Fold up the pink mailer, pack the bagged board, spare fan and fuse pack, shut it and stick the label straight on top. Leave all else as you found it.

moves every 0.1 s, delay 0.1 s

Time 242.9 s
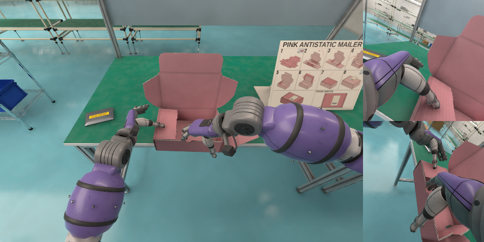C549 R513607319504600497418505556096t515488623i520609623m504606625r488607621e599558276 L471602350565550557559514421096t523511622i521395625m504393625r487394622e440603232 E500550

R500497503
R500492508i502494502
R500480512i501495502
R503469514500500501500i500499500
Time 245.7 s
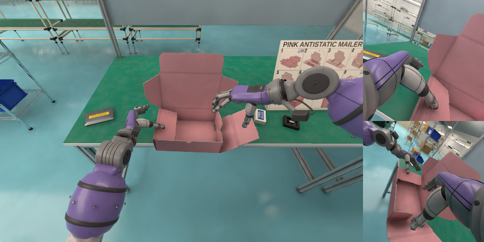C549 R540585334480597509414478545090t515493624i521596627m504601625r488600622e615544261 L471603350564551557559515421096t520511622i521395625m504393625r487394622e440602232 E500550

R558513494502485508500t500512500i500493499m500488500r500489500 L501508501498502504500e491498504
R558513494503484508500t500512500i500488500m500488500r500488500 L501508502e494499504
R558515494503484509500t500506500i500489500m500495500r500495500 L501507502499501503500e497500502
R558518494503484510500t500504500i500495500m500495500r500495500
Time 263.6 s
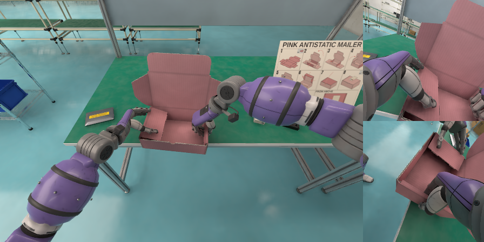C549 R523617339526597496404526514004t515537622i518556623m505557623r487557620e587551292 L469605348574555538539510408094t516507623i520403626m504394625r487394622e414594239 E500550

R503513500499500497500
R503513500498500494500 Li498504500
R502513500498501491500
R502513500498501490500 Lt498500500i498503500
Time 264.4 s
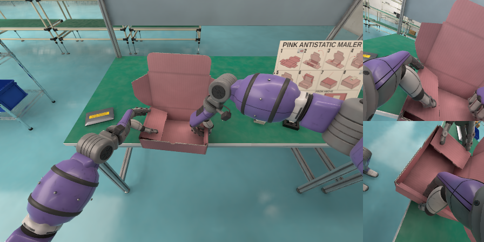C549 R522617339536593495408536514005t515536623i518555623m505557622r487556620e582549295 L469605348574555538539510408094t516507623i520402626m504394625r487394622e414594239 E500550

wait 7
Lt498501500
hold
Li499504501
hold
Lt498500499
hold
hold
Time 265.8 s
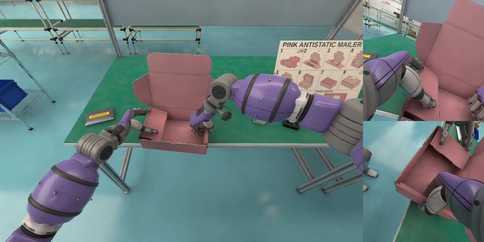C549 R522617339535593495408536514005t515536623i518555623m505557622r487556620e583550295 L468605348574555538539510408094t516507623i521403626m504394625r487394622e414594239 E500550

Lt498499500i498503500
hold
hold
hold
hold
Li498504501
Lt499500500
hold
hold
Lm500502501
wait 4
Li498503500
hold
Lt499500500
Li498504501m500502500
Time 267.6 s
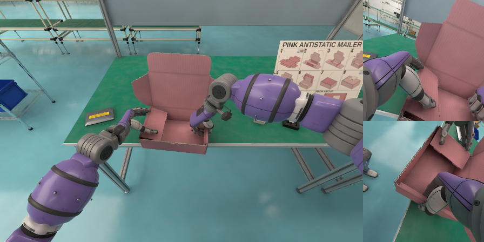C549 R522617339535593495408536514005t515536623i518555623m505557622r487556620e583550295 L469605348574555537539510408094t515507623i521402626m504394625r487394622e414594239 E500550

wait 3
Lt500500501m500502500
L500502501t500490503i499506501m500504500r500503500
L495497501t499485502i500507500m500509500r500509500
L488491502t499487500i500509499m500512500r500511500
L481485503t499492499i500507499m500512500r500511500
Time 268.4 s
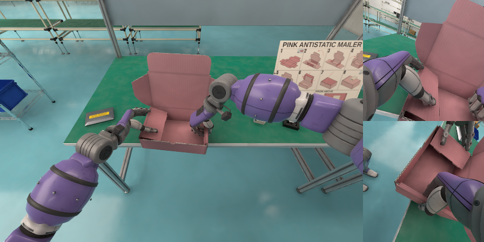C549 R522617339535593495408536514005t515536623i518555623m505557622r487556620e582549294 L468605347574556537539510408084t516500625i521406627m504397625r487398622e413594239 E500550

L478483503t498493499i500507499m500512500r500511500
L475482503i500509500m500512500r500511500
L474482504501503501500t499494500i500504500m500512500r500511500
L474483506504509505500i500504500m500505500r500504500
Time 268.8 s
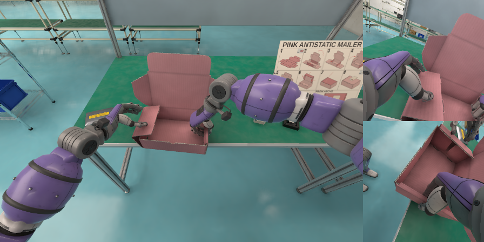C549 R522617339535593495408536514005t515536623i518555623m505557622r487556620e583549295 L459598348574556537539509408060t516490624i521417625m504413625r487412622e405589239 E500550

L477485507507514508500t500501500i500501500m501500500r500504500
L481486508509518510500t501484498i500511499m500504499
L484489508509519511500t500499500i500501500m500502500e467450520
L485491509509519511500e483469516
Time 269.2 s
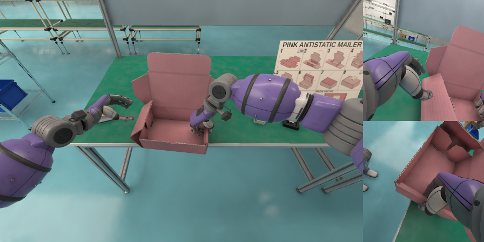C549 R522617339535593495408536514005t515536623i518555623m505557622r487556620e583549295 L450591350575560528520520404050t515485624i521422625m504419625r487419622e389572245 E500550

L488492507510519511500e498492512
L491492506511521511500
L493494504511523512500
L496496502512523513500
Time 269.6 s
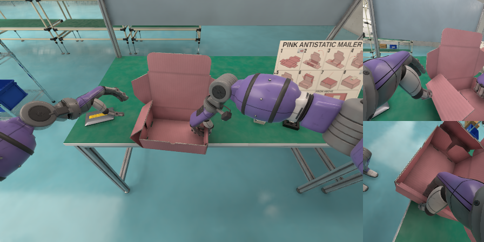C549 R522617339535593495408536514005t515536623i518555623m505557622r487556620e583549295 L444588352570569518490535407050t515486624i521421626m504420625r487420622e386565251 E500550

L498499500512524513500
L500501499512523513500
L500502499512523513500
L500502498511523514500
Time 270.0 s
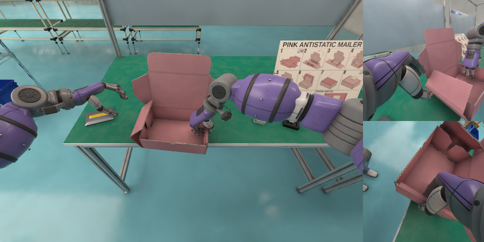C549 R522617339535593495408536514005t515536623i518555623m505557622r487556620e583549294 L443587351562578508454544423050t515486624i521421626m504420625r487420622e390567258 E500550

L500502498511523514500
L500503498511523513500
L500503498512523513500
L498506498512522509500
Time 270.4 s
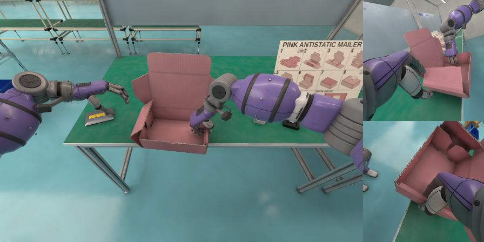C549 R522617339535593495408536514005t515536623i518555623m505557622r487556620e583549294 L442588349548588504425544451050t515486624i521421626m504420625r487420622e394566266 E500550

L493513498513519501500
L490521498512515490500
L489528499509507480500
L493534499506502476500
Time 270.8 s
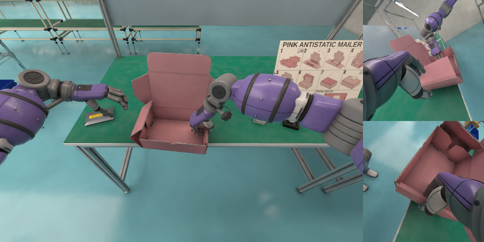C549 R522617339535593495408536514005t515536623i518555623m505557622r487556620e582549294 L440592348548587508415549482050t515486624i521421626m504420625r487420622e398567271 E500550

L502540499505501477500
L515536498503501482500
L527523498501503490500
L533509497500505497500
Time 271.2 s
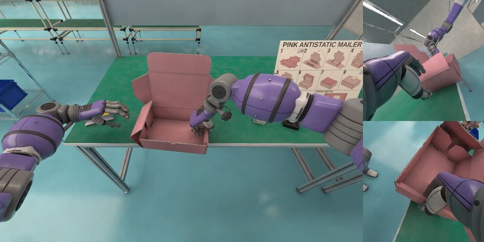C549 R522617339535593495408536514005t515536623i518554623m505557622r487556620e583549294 L441606347573567513434574488050t515486624i521421626m504420625r487420622e408574275 E500550

L534499497500507503500e504505497
L530494498499507505500
L524492499499506507500i501501500
L520492499499506509500
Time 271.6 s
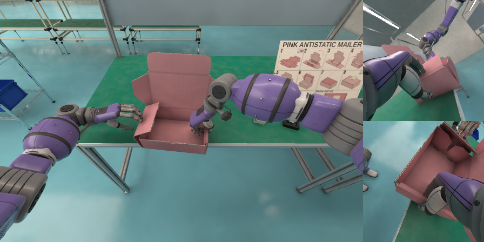C549 R522617339535593495408536514005t515536623i518555623m505557622r487556620e583549294 L454607345574567506433574494050t515486624i520420626m504420625r487420622e411576275 E500550

L517493499500507513500
L519494499500509515500
L520497499500510514500
L517500499500509510500
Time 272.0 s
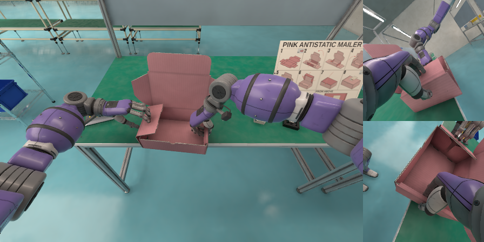C549 R522617339535593495408536514005t515536623i518555623m505557622r487556620e583549295 L462604344562579499421562501050t515486624i521421626m504420625r487420622e411575277 E500550

L509501500
hold
L500501501500500500500t500499500
Lm500501500
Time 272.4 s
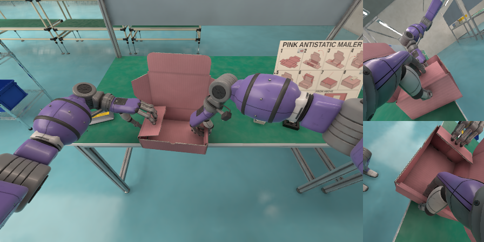C549 R522617339535593495408536514005t515536623i518555623m505557622r487556620e583549294 L466604343554584495416554508051t515487624i521421626m504420625r487420622e412573280 E500550

hold
L502503502500500505500t500502500i500497500m500498500r500498500
L505506503501500515500m500497500
L507508504502500524500
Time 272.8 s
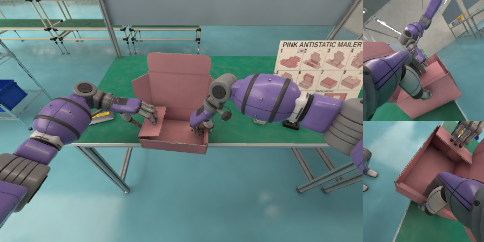C549 R522617339535593495408536514005t515536623i518555623m505557622r487556620e583549294 L466604343550587495414550508053t515487624i521420626m504419625r487419622e412573280 E500550

L508510505502500527500
L508512505502500528500
L507514505502500527500m500500501
L506515505503500527500e507488514
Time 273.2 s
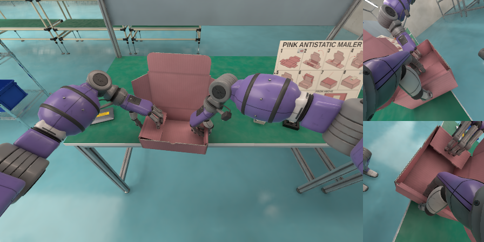C549 R522617339535593495408536514005t515536623i518555623m505557622r487556620e582549295 L468609344514599498401514509056t515488624i521418626m504417625r487418622e412569283 E500550

L505516506503500528500
L503513505502500523500
L502508503501500512500
Lm500502500
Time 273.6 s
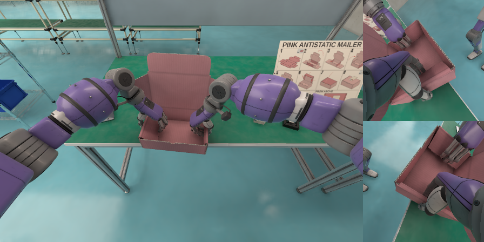C549 R522617340535593495408536514005t515536623i518555623m505557622r487556620e582550295 L468614346480598502402480509056t515488624i521418625m504417626r487418622e416565289 E500550

Li499500500
hold
Lt500495500m500501499r500505500
L497501502499500498500
L496502502499500496500t500495500r500505500
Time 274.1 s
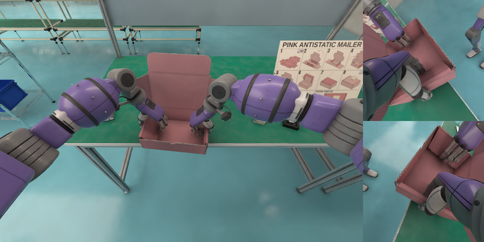C549 R522617340535593495408536514005t515536623i518555623m505557622r487556620e582550295 L468614346480598502403479509054t515486624i521418625m504417625r487420622e417565289 E500550

L495502502499500495500t500496500r500501500
L495501502500500495500t500496500m500501500
L495501502500499495500t500496500m500500501
L495502502500499495500t500496500m500500501
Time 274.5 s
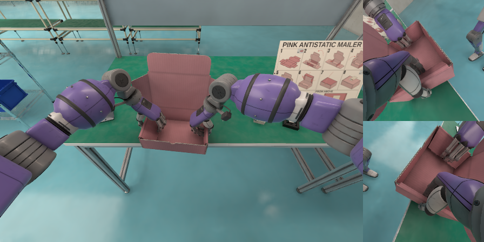C549 R522617339535593495408536514005t515536623i518555623m505557622r487556620e582550295 L466614346487599501401487510049t515481624i520417625m504417625r487421622e415565288 E500550

L495502502499500495500t500497500i501500500m500501500
L495502502499500495500t500497500m500501499r500501499
L495502502499500496500t500497500
L495502501499500496500t500497500r500501500
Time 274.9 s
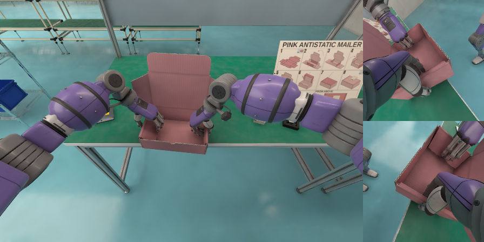C549 R522617339535593495408536514005t515536623i518555623m505557622r487556620e582550295 L465615346494600501401494509046t515477625i521417626m504416625r487420622e414566286 E500550

L495501501499500495500t500497500r500501500
L495501502500500495500t500497500m500500501r500501500
L495502502500500495500t500497500m500500501r500501500
L496502502499499496500t500497500m500501500r500501500
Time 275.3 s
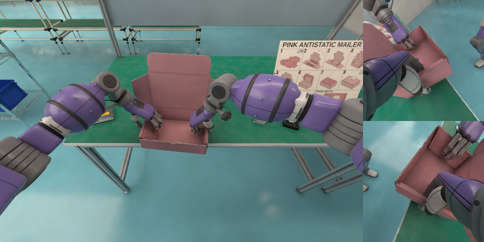C549 R522617340535593495408536514005t515536623i518555623m505557622r487556620e582550295 L463615346500600500400500510043t515474624i521416625m504416626r487418622e413567285 E500550

Lt500497500i499500500m500501499r500501500
Lt500497500r500501500
Lt500497500r500501500
Lt500497500
Lr500501500
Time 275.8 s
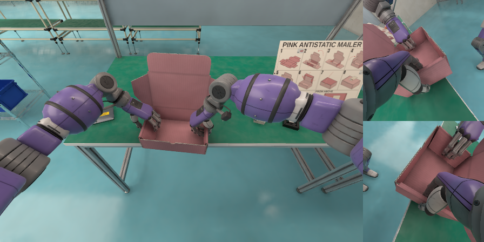C549 R522617340535593495408536514005t515536623i518555623m505557622r487556620e582550295 L463615346503600499400503509039t515470624i521416625m504416625r487417622e413567285 E500550

Lt499498500
Lt499498500
Lt500497500
Lr500501499
Lt500497500
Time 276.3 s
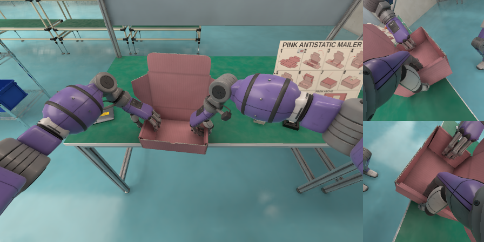C549 R522617340535593495408536514005t515536623i518555623m505557622r487556620e582550295 L463615346503600499400503509035t515466624i521416625m504416625r487417622e413567285 E500550

Lt500497500
Lm500501500
Lt500497500
Lt500495498i500504500m500502500
Lt502479491i500514499m500507499r501503500
Lt505465481i500523497m500513498r501506500
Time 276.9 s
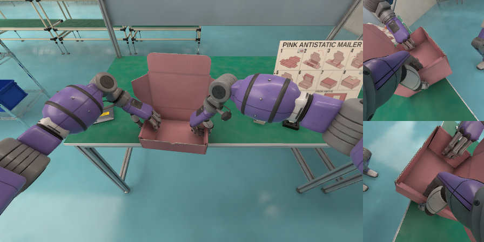C549 R522617340535593495408536514005t515536623i518555623m505557622r487556620e582550295 L463615346503600499400503509031t515462624i521417626m504416625r487417621e413567285 E500550

Lt506463477i500524495m500513497r501506500
Lt506465478i500520495m500511498r500506500
Lt505465479i499520495m500509498r500506499
Lr500506499
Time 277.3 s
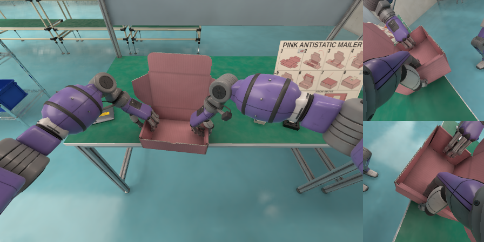C549 R523617339535593495408536514005t515535623i518554623m505557622r487556620e583550294 L462616347503600499400503509013t516455622i521427625m504426624r488425621e412567284 E500550

L505499500500501499500i499516496m500505499r500505499
Lt506468480i500514496m500505499r500504500
Lr500504500
L507500500500501501500
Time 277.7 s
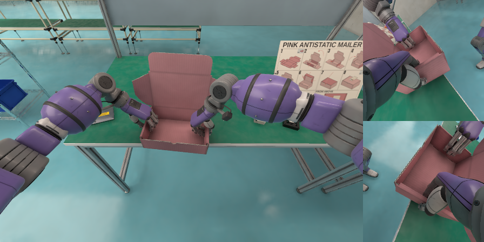C549 R523617340535593495408536514005t515535623i518554623m505556622r487556620e583550294 L461616347503600500400503509004t515451621i520432624m504431623r488430621e412567284 E500550

L507501500500501505500r500502500
L508502500501500509500r500501500
L508504500501500511500
L508506500500500511500
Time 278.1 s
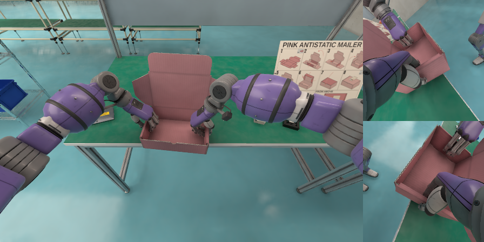C549 R523617340536593495408536514005t514535623i518554623m505556622r487556620e583550294 L461616347494600501401494509004t515451622i521432624m504431623r488430621e413566285 E500550

L508508500500501511500
L508510500500501511500
L508512500501500511500t505466477i499515495r499500500
L507513500500500510500
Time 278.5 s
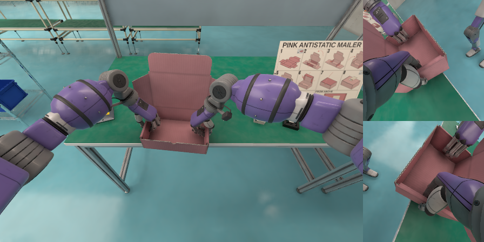C549 R523617340536593495408536514005t514535623i518554623m505557623r487556620e583550295 L462616347479598502403479509004t516452622i521433624m504432622r488431621e415565288 E500550

Lr500499500
hold
hold
R501512499498500493500 L505512500500500504500r500502500
R501512499497500490500 L506512500500500508500
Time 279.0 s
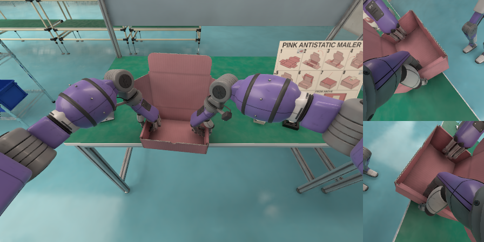C549 R523617340536593495408536514005t514535623i518554623m505557623r487556620e583550295 L462616347473596503404473509004t515453622i520434623m504433622r488430621e416564289 E500550

R501513499497500488500 L506512500500501510500
R501512499497501488500 L506511500500501509500r500497501
R501512499498501489500 L505511500
L504511500499500503500
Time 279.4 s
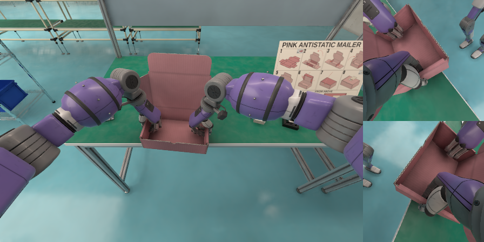C549 R523617340542591494410542513007t514534622i518554622m505557622r487556620e579549297 L462616347463593504408463508005t515454623i520435622m504433622r488431621e418563291 E500550

hold
Lt506463476i500512497r500501499
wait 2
R502508499t505534485i502487495m499494499r501499500 L503508500t505469482i500508499m501501501r500502500
R502505499t504529489i502490497m499496500 L503504500t504473486i500505500m500499501
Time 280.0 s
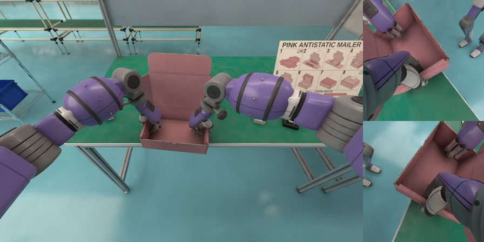C549 R523617340542591494410542513007t514534622i518554622m505557622r487556620e580549297 L462616347462592503408462508005t515454623i520435622m504433622r488430621e418563291 E500550

R503500500t504525491i502492497m499497499r500500501 L503500501t503477489i500503501m500498501r500500501
R504497502498500491500t502522493i500493498 L503496504t502480491i500502501m500498501r500497501
R505496512498499492500t501519494i500493498r500499500 L506495512500498501500t502483492i500503500
R506498523498497493500t501517495i500493498r500497499 L509495522501496501500t501486494i500505499r500500499
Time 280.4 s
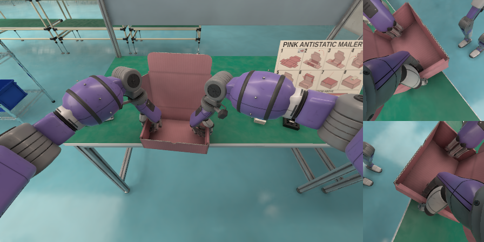C549 R524616339544590494411544513008t516535623i520557623m504560624r488558621e580548296 L462615347462592503408462509007t516452623i520431624m504429624r488429622e418563291 E500550

R507500528499496494500t501516495i500493498m501495498 L512497528501494501500t501488494m500502499r500503499
R507502530499496494500t501515495i500494498r500498499 L513499530500494501500t501489495
R507502529499496495500t500515496 L512500526500495501500t502489495i500505499r500504499
R506503528500496495500t500514496i500494499m500496499 L511502521501496501500r500503499
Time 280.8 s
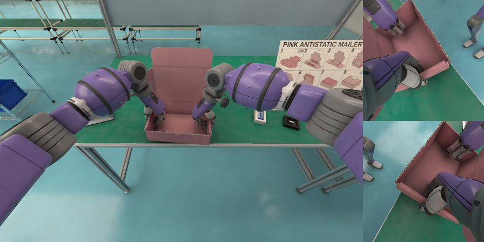C549 R527615350546589495412546508008t516535623i520558623m504560624r487558621e574547299 L466615356461592500408461502009t515453623i521431624m504428624r487428621e428559296 E500550

R505504524500496495500 L508504513i500504499m500501500
R504506521500497495500 L505505506t502488495r500502500
R502507512t499514496r500499500 L502505501i500503499
R500508505499499495500 L501505500t502489496
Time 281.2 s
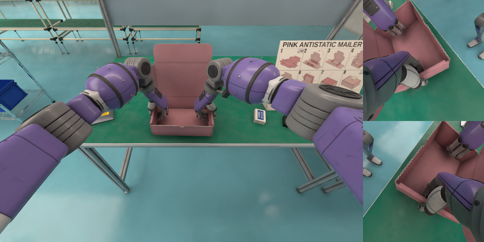C549 R530616361546589498411546504010t516535623i520558624m504560624r487558621e565547302 L468615363461592499408461498008t515453623i521431624m504429624r487430621e435557300 E500550

Lt502487496i500505500m500502500r500502500
hold
Li500505499
hold
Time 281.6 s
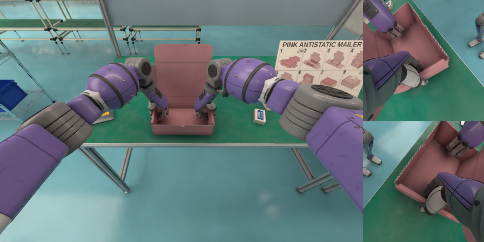C549 R530617362546589498411546503011t516534623i520558624m504561624r487559621e563548303 L468615363461592499408461498008t516453623i521431624m504429624r487430621e435557300 E500550

Rt499511497i500495499m500496499 Lt501490496i500504499r500501500
Rt500504499i500498499m500499499r500499500 Lt500497499i500501500m500501500
Rt500499500i500501500m500501500r500501500 Lt500501500i500499501m500499500r500499500
Rm500502500r500502500 Lt500501500i500498501m500498500r500498500
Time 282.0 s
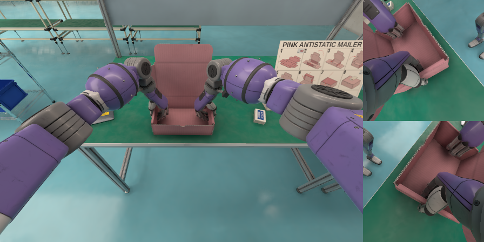C549 R530617362546589498411546503013t516531624i520559624m504560624r487559621e563548303 L468615363462592499408462498009t515454624i521431624m504429624r487430621e435557300 E500550

Rt500500499i500502501m500503501r500503500 Lt500501500i500498500m500497500r500497500
R500502500500500497500t500500499i500502500m500503500r500503500 Lt500502500i500498500m500497500r500497500
Rt500497500i500507500m500506500r500508500 Lt500508500i500494500m500494500r500495500
Rt499492501i500511500m500508501r500511500 Lt500521500i500490501m500492501r500493500
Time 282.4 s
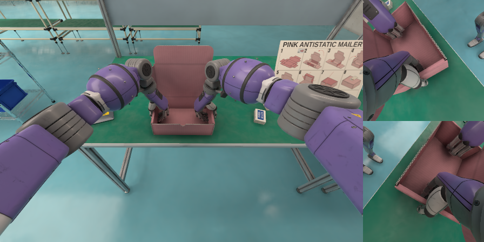C549 R530617362549587498413549503019t516528623i520562625m504564624r487562621e562547303 L468616362461592499408461498015t515457624i521428625m504426624r487427621e435557300 E500550

R499501500t499491501i500512500m500507501 Lt500523500i500493500m500495501r500496500
Ri500506501 Lt500515500i500498500m500499501r501500500
Rt500499500i500502501 L500500500i500502500m500502500r500503500
R500498500i501501501 L500498500i500503500m500504500r500504500
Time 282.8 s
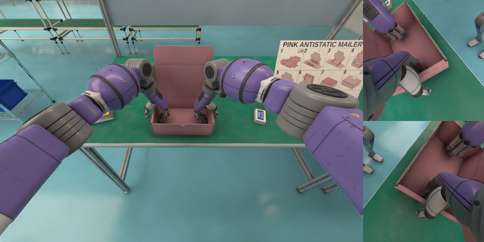C549 R530617362549587498413550503037t515520624i520572625m504572625r487573621e561547303 L468616362461592499408461499043t515478624i521420625m504420625r488423621e435557300 E500550

R500496500500500501500 L500496500500500499500i500504500m500504500r500504500
R501495500500500506500 L500495500500500495500i500504500m500505500
R502496499500501512500 L500497500500500491500i500505500m500504500
R504497499500501515500e522502494 L500498500500500488500
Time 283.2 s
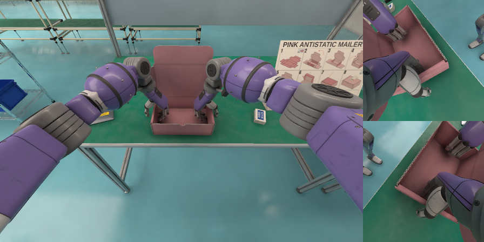C549 R530616362545589498411545503036t515521624i521573625m504572625r487573621e563547302 L469615362465594499407465498039t515479624i521425625m504426625r488427621e434557299 E500550

R503497499501500516500 L500498500500500487500
R503496500501500516500 L499498500500500488500
R502496499500501516500 L500498500501500488500
R503496500500501516500 L500498500500500488500
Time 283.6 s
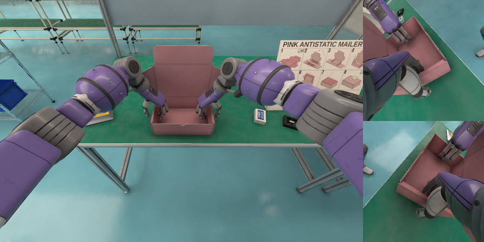C549 R530614361524597499403524504036t515521624i521573625m504572625r487573621e571548299 L469614362481598499402481499036t515479624i521428625m504427625r488427621e431559297 E500550

R503497500501500516500 L500499500500500487500
R503497500501500516500 L500498500500500488500
R503498499501501514500 L499499500500500489500
R502499499500501509500 L500499500500500493500
